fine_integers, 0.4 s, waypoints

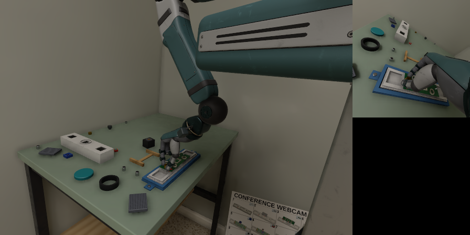R 325 111 837, 0 15 -99, 99 12 2, 7, tips 21 30 124, 16 60 125, 7 44 64. Base. Camera -107 387 1133, 79 -55 -26, -55 -83 8
32519,11080,83702,-20117,-22736,-1795,662,2130,3038,12435,1557,6014,12506,656,4386,6402,0,0,0

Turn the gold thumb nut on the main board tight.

32260,11359,83715,-11751,-33063,2039,605,1618,3250,12411,1572,5995,12500,654,4378,6903,-3,0,4
